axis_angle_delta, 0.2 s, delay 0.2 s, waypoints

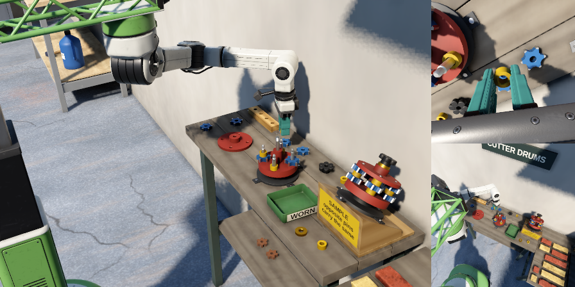R 810 -11 98, 0 0 -100, 34 94 0, 24. Base. Camera -23 -1310 990, 34 78 -52, 90 -44 -7

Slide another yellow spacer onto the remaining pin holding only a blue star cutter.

position: -3.2 -8.4 3.2; rotation: -0.55 0.59 -0.60 0.5; gripper: 1.3
base: 0.0 0.0 0.0
